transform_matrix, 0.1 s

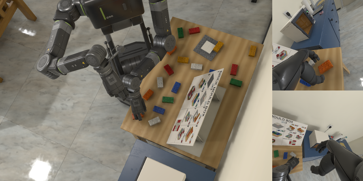R 511 -84 447, 0 0 -100, 97 26 0, 54, tips 15 12 124, 23 81 125, 6 81 125, -10 40 66, -22 39 59. L 509 -64 60, 0 1 -100, -100 10 1, 54, tips 15 -12 124, 24 -81 125, 6 -82 125, -10 -40 66, -21 -39 60. Base. Camera 1061 42 1801, -36 -4 -93, 27 95 -15
right matrix: -0.257 0.966 0.000 0.511 0.966 0.257 -0.003 -0.084 -0.003 -0.001 -1.000 0.447; gripper: 0.054; thumb: 0.015 0.012 0.124; index: 0.023 0.081 0.125; middle: 0.006 0.081 0.125; ring: -0.010 0.040 0.066; little: -0.022 0.039 0.059
left matrix: -0.097 -0.995 -0.005 0.509 -0.995 0.097 0.009 -0.064 -0.008 0.005 -1.000 0.060; gripper: 0.054; thumb: 0.015 -0.012 0.124; index: 0.024 -0.081 0.125; middle: 0.006 -0.082 0.125; ring: -0.010 -0.040 0.066; little: -0.021 -0.039 0.060
base: 0.000 0.000 0.000

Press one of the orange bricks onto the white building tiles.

right matrix: -0.258 0.966 0.000 0.511 0.966 0.258 -0.004 -0.083 -0.004 -0.001 -1.000 0.447; index: 0.024 0.082 0.125; little: -0.022 0.040 0.059
left matrix: -0.092 -0.996 -0.001 0.516 -0.996 0.092 0.002 -0.075 -0.002 0.001 -1.000 0.052; gripper: 0.055; index: 0.024 -0.082 0.125
